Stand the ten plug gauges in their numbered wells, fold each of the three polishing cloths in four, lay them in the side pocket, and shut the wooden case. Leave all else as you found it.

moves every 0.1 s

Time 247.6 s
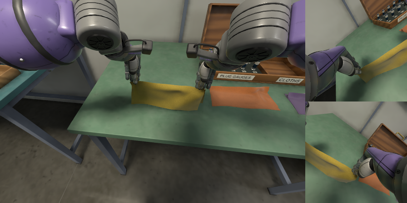C550 R534566322500600500515500599000t513543623i521546624m502549626r488547622e599505265 L482566330500600500486500401000t518462626i522449626m505459621r488453622e404527290 E509549

R500486496e501496497 L500487496
R500488496 L500488497
R499490497 L499491497
R499494498 L499494498
R500496500 L500496499
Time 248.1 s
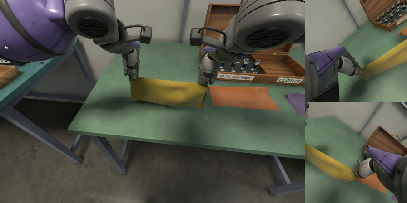C550 R534559320500600500515500599000t513543623i521546624m502549626r488547622e599503264 L481559328500600500486500401000t518462626i522449626m505459621r488453622e404524290 E509549

hold
hold
hold
hold
hold
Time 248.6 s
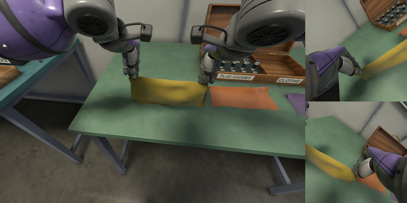C550 R534559320500600500515500599000t513543623i521546624m502549626r488547622e599502263 L481559328500600500486500401000t518462626i522449626m505459621r488453622e404524290 E509549

hold
hold
hold
hold
hold
